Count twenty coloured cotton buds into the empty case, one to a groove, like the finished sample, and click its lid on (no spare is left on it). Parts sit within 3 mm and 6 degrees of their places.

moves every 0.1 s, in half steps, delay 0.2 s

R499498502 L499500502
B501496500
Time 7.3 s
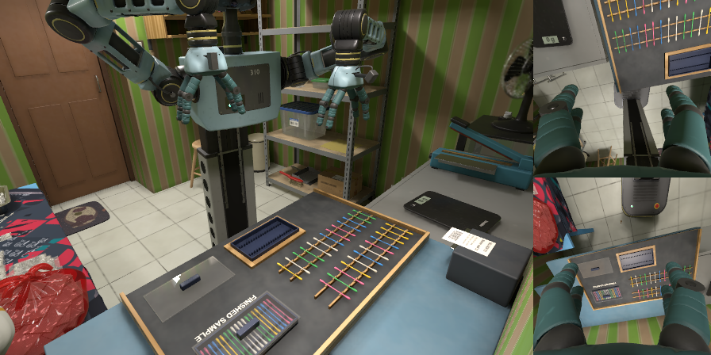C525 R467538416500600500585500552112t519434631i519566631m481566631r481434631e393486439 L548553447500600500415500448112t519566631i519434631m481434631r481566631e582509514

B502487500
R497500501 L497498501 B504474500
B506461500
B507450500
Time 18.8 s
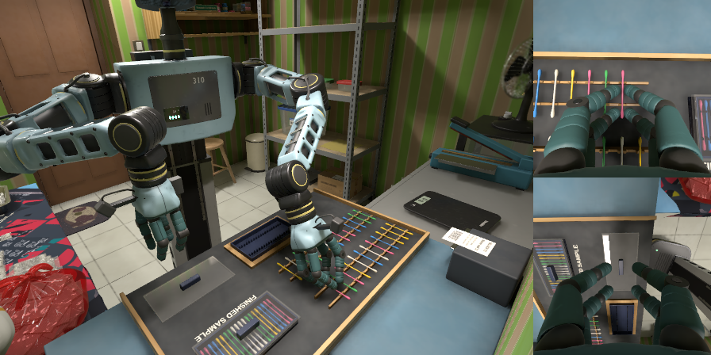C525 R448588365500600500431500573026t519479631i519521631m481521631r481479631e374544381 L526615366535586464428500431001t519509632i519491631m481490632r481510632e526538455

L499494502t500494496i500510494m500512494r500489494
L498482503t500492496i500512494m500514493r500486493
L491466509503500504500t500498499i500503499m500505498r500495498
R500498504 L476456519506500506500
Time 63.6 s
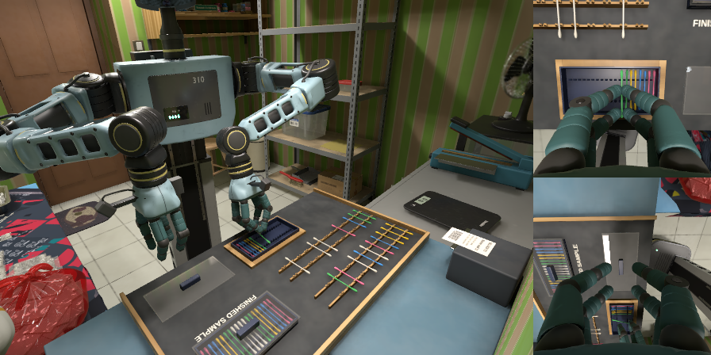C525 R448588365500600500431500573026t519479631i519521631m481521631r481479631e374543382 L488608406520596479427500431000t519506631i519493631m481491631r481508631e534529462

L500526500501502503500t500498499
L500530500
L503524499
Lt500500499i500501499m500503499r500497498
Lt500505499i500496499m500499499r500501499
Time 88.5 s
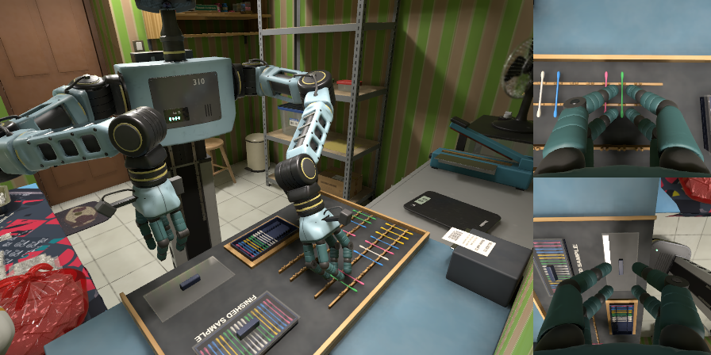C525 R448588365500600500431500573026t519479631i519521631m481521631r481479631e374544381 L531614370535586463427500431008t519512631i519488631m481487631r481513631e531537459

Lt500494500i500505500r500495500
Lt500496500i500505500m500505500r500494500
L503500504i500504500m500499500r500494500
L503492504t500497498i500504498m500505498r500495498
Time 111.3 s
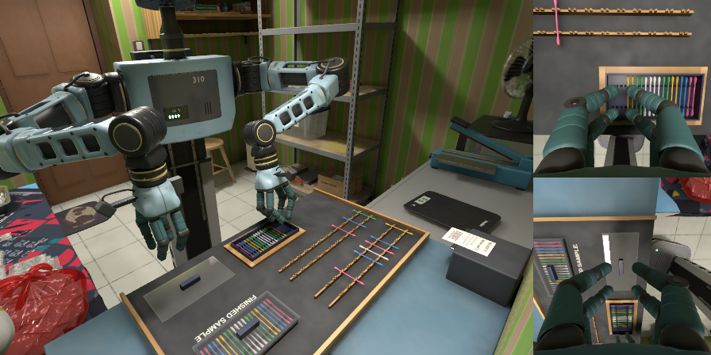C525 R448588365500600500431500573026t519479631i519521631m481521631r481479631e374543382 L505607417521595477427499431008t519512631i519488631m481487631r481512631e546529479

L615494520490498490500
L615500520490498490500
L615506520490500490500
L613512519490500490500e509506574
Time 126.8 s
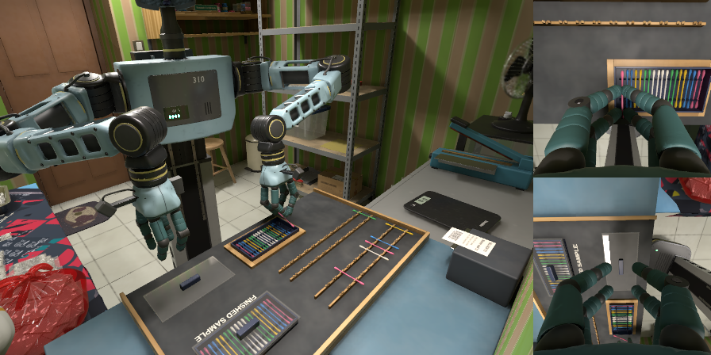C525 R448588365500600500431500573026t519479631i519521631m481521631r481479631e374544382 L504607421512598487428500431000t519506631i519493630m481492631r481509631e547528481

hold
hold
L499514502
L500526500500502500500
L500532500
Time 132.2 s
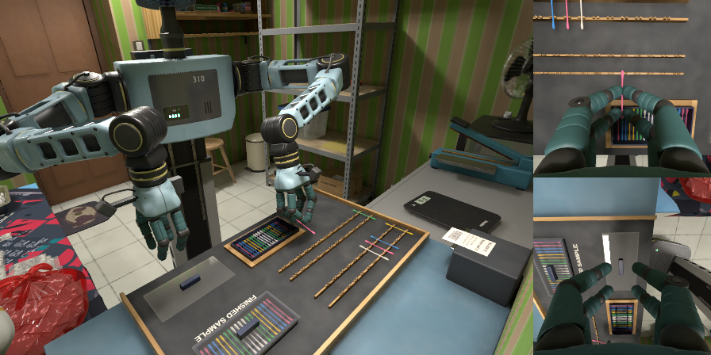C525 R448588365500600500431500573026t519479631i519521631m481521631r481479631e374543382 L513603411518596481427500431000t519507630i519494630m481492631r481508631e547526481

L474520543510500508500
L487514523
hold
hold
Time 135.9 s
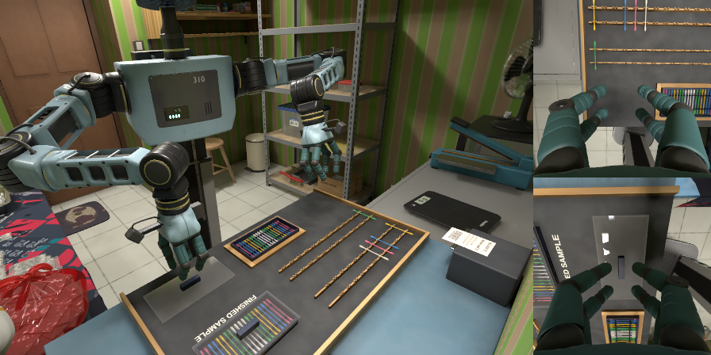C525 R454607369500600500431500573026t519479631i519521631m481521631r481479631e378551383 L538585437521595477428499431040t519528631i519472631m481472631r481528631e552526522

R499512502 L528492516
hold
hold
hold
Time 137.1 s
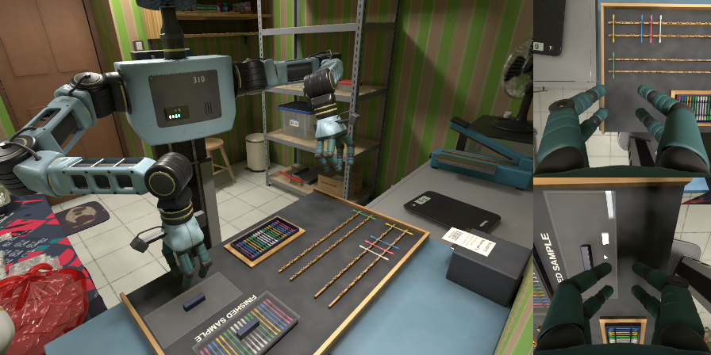C525 R454610370500600500431500573026t519479631i519521631m481521631r481479631e378553383 L545583440523594475428500431040t519528631i519472631m481472631r481528631e551527528

R518488451
R522496439
R521504441
R514512455
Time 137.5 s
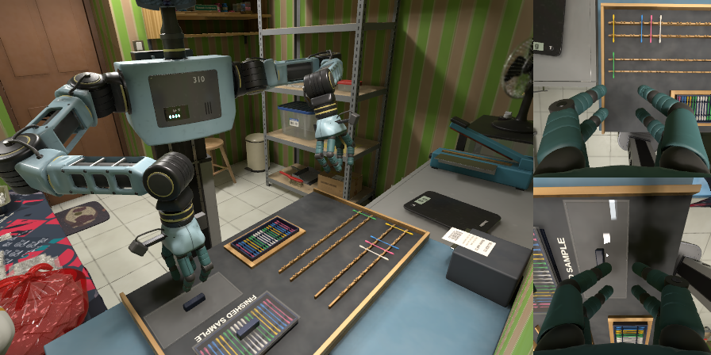C525 R457608362500600500431500573026t519479631i519521631m481521631r481479631e383551383 L545583440523594475428500431040t519528631i519472631m481472631r481528631e551527528

R508514473
R502510488498498499500
hold
hold
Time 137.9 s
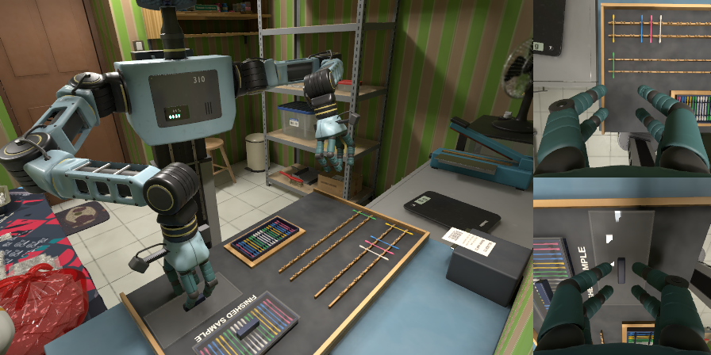C525 R459610356500600500431500573026t519479631i519521631m481521631r481479631e387551383 L545583440523594475428500431040t519528631i519472631m481472631r481528631e551527528

R497500501500500500500
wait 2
R498512503
R500524504
R500530504500502500500
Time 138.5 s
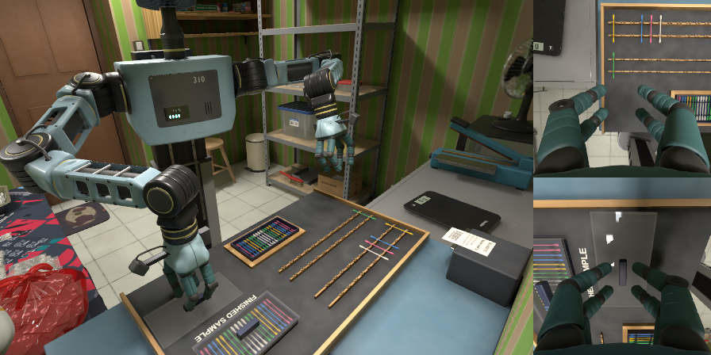C525 R459610356500600500431500572026t519479631i519521631m481521631r481479631e387551383 L545583440523594475428500431040t519528631i519472631m481472631r481528631e551527528

R499524502
R497514501
hold
hold
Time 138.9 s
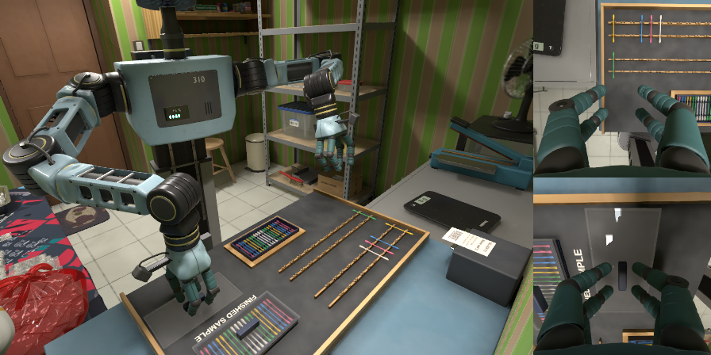C525 R460614356500600500431500573026t519479631i519521631m481521631r481479631e388553383 L545583440523594475428500431040t519528631i519472631m481472631r481528631e551527528

Rt500505500i500495500m500495500r500505500
hold
Ri500495500m500495500r500505500
Rt500505500i500494500m500494500r500506500
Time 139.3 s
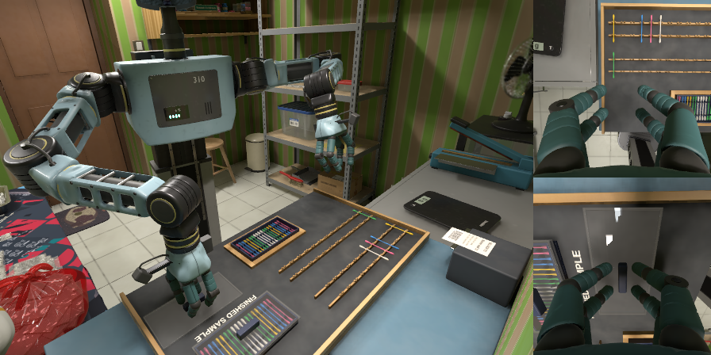C525 R459615356500600500431500573020t519482631i519518631m481519631r481481631e388553383 L545583440523594475428500431040t519528631i519472631m481472631r481528631e551527528

Rt500505500i500495500m500495500r500506500
Ri500495500m500495500
Rt500505500i500500499m500499499r500506499
Rt500503500r500506499
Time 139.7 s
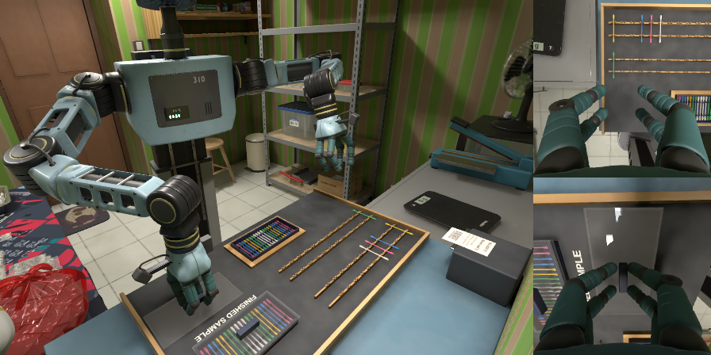C525 R459615356500600500431500573010t519487631i519514632m481514632r481486632e388553383 L545583440523594475428500431040t519528631i519472631m481472631r481528631e551527528

Rt500501500i500497499m500497499r500502499
Rt500505497i500486495m500487495r500510496
Rt500511494i500477490m500478490r500518491
Rt500515492i500474487m500474487r500523488
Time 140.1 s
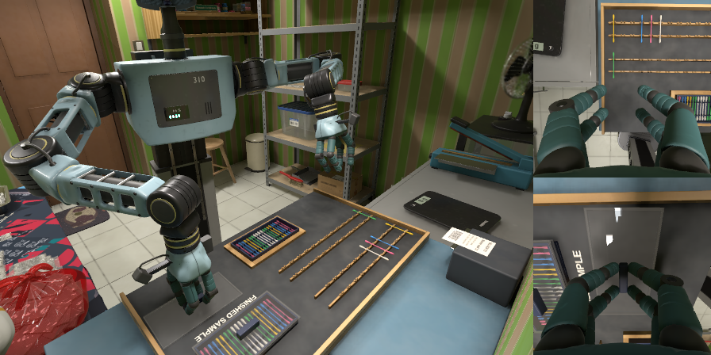C525 R459615356500600500431500573009t519489631i519514631m481513631r481489631e388553383 L545583440523594475428500431040t519528631i519472631m481472631r481528631e551527528

R499498502i500476488m500476488
R499488502
R501476503
R505462512
R513454526
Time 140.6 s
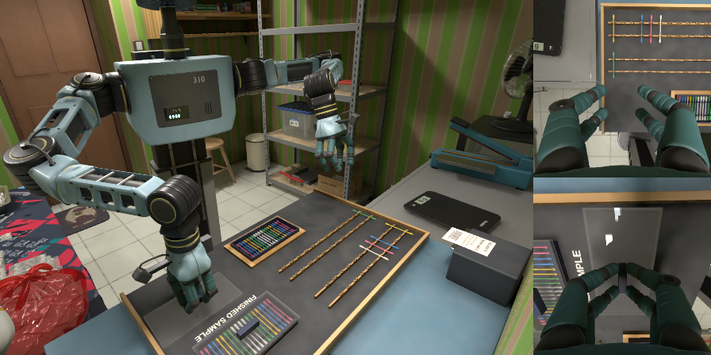C525 R460614356500600500431500573006t519490630i519512631m481511631r481489631e388553383 L545583440523594475428500431040t519528631i519472631m481472631r481528631e551527528

R531452552
R547454572
R558460589
R563468597
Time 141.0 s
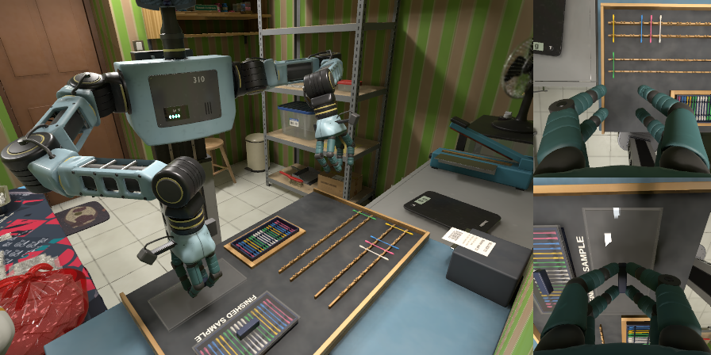C525 R464606363500600500431500573006t519490630i519512631m481511631r481489631e390551383 L545583440523594475428500431040t519528631i519472631m481472631r481528631e551527528

R563476600
R563480600
R563484600
R565488601
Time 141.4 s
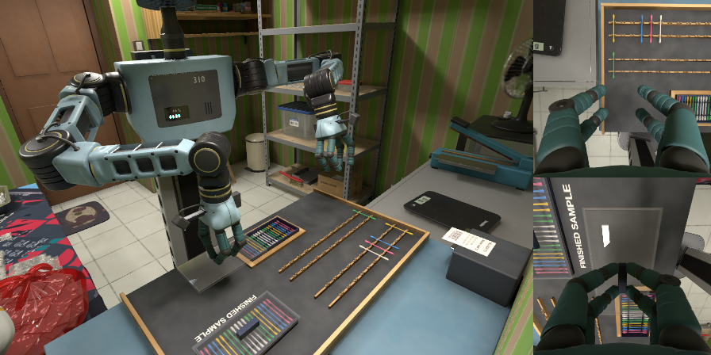C525 R474602377500600499431500573006t519490630i519512631m481511631r481489631e396550384 L545583440523594475428500431040t519528631i519472631m481472631r481528631e551527528

R565492601
R563498600
R557504591
R548510577
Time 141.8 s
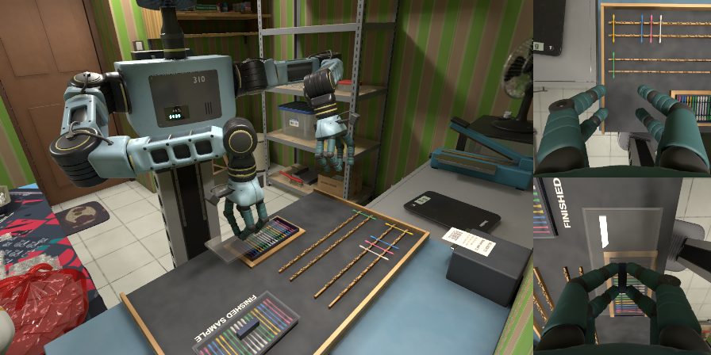C525 R486600396500600500431500573006t519490630i519512631m481511631r481489631e410551388 L545583440523594475428500431040t519528631i519472631m481472631r481528631e551527528

R533512555 L496498500
R518514533
R506510515
hold
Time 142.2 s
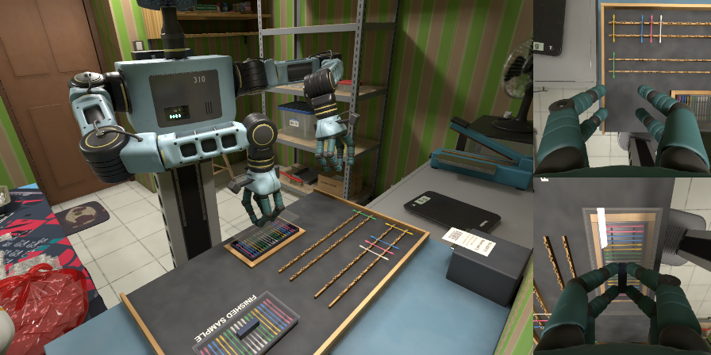C525 R494602407500600500431500573006t519490630i519512631m481511631r481489631e418552393 L545583440523594475428500431040t519528631i519472631m481472631r481528631e551527528

hold
hold
hold
hold
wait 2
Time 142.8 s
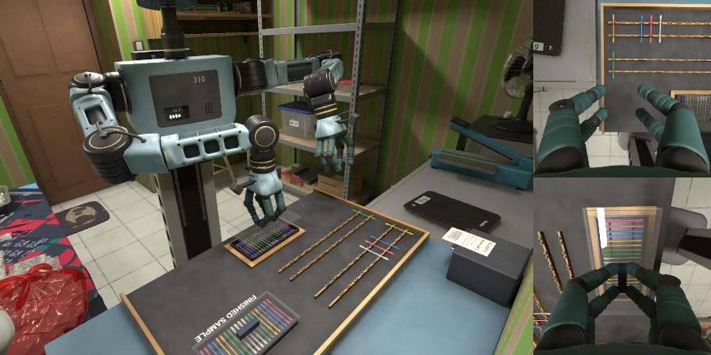C525 R494603407500600500431500573006t519490630i519512631m481511631r481489631e419552393 L545583440523594475428500431040t519528631i519472631m481472631r481528631e551527528

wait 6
R497514501500498500500
R496528503500496500500
R496536503
R497534501
R497526501
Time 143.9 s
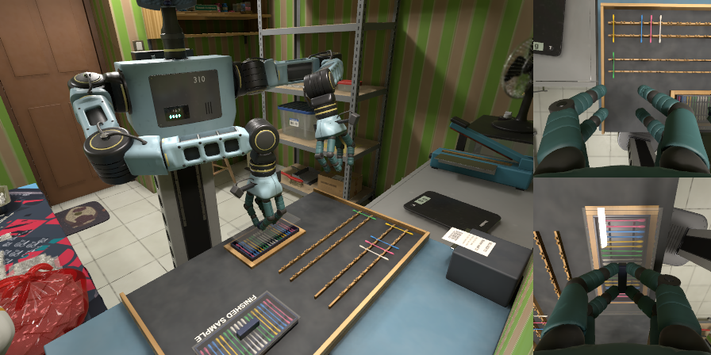C525 R494606407500600500430500572006t519490630i519512631m481511631r481489631e419553393 L545583440523594475428500431040t519528631i519472631m481472631r481528631e551527528

R497518501
R499512502
R499512502
R497510501
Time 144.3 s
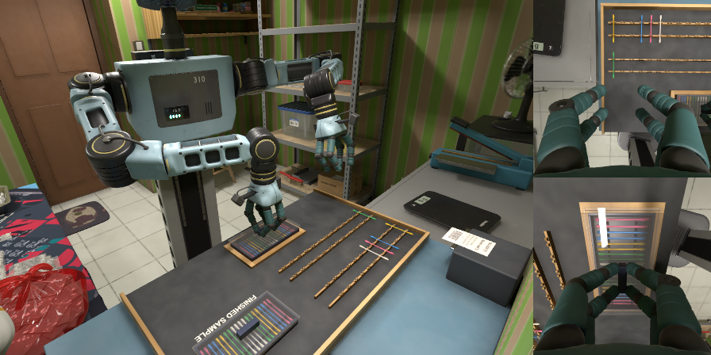C525 R494611408500600500430500571006t519490630i519512631m481511631r481489631e418555394 L545583440523594475428500431040t519528631i519472631m481472631r481528631e551527528

R497510501
hold
hold
hold
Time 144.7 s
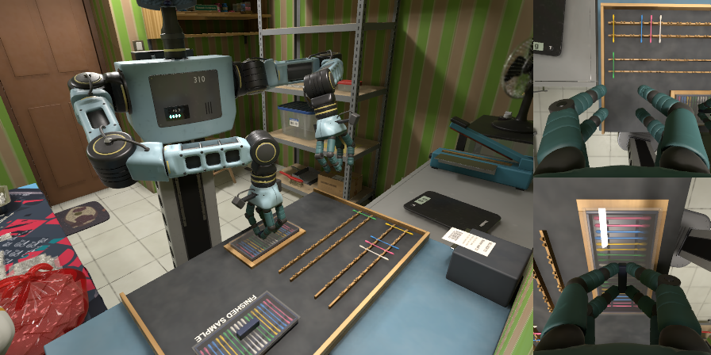C525 R494612408500600500430500571006t519490630i519512631m481511631r481489631e418556394 L545583440523594475428500431040t519528631i519472631m481472631r481528631e551527528

R496510500
R496516500
R496522500
R496526500500500500500
R497528501
R497530501
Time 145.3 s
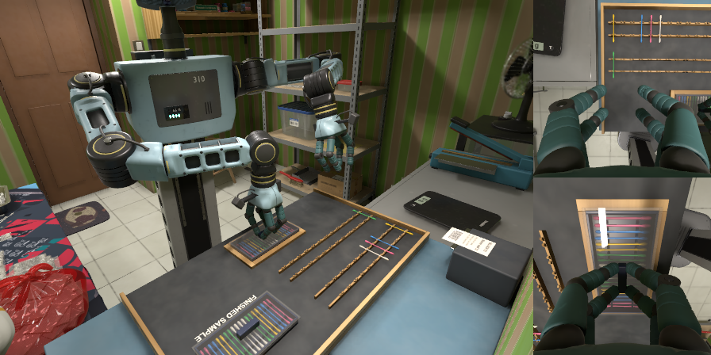C525 R494612408500600500430500572006t519489630i519511630m481511630r481489631e418556395 L545583441523594475428500431040t519528631i519472631m481472631r481528631e551527528

hold
hold
hold
R498528499
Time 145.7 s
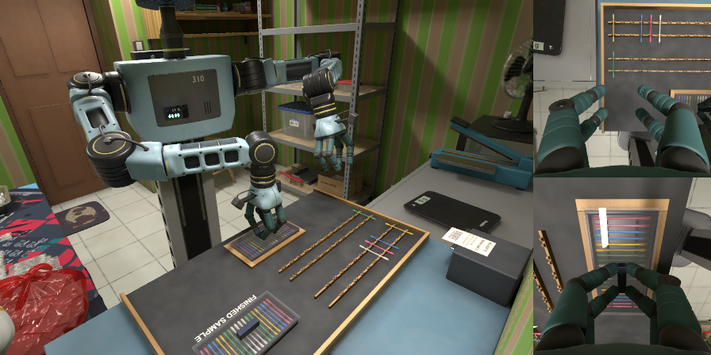C525 R494612408501600500430500572006t519489630i519511630m481511630r481489630e419556395 L545583441524594475428500431040t519528631i519472631m481472631r481528631e551527528

R498520499
R497510501
R497502501
R497496501
R497494501
R496492500
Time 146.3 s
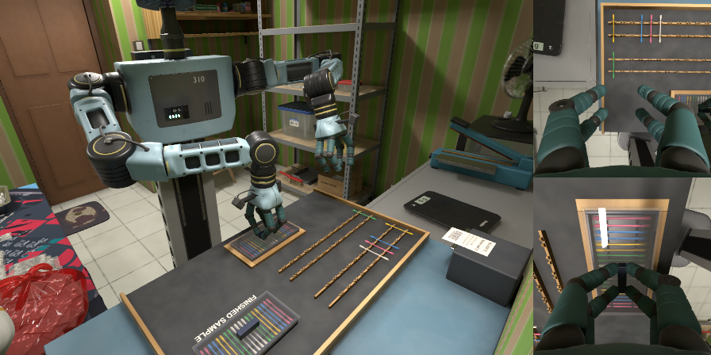C525 R494612408500600500430500571006t519489630i519511630m481511630r481489630e418556394 L545583440523594475428500431040t519528631i519472631m481472631r481528631e551527528

hold
R496494500
R497496501
hold
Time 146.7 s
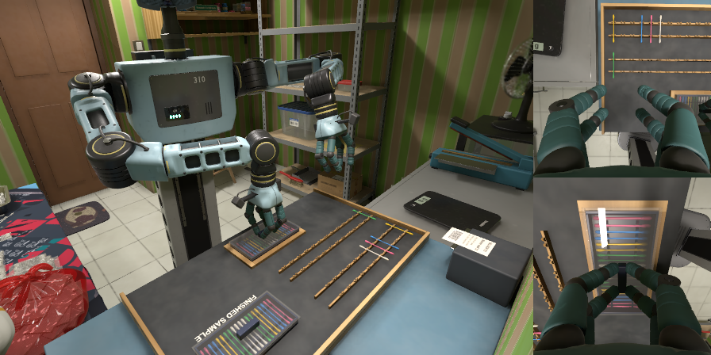C525 R494611408500600500430500572006t519489630i519511630m481511630r481489630e418556394 L545583440523594475428500431040t519528631i519472631m481472631r481528631e551527528

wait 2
R497502501
R497506501t500511496i500482492m500482492r500518492
R497508501t500504499i500494498m500494498r500506498
Rt500499500i500501500m500501500r500499500
